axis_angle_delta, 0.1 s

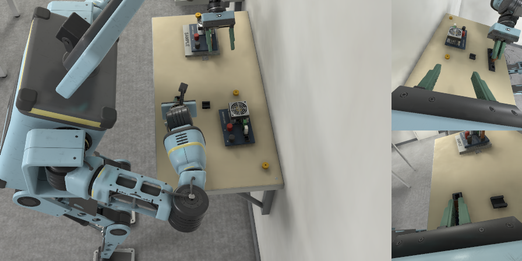R 369 108 41, 0 82 -58, 100 1 0, 9. L 533 273 119, 4 -81 -58, -100 -5 0, 68. Base. Camera 386 -881 1272, 2 57 -82, 100 -8 -3

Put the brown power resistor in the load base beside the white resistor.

right position: 0.0 0.0 1.2; gripper: 0.0
left position: 0.0 0.0 0.0
base: 0.0 0.0 0.0
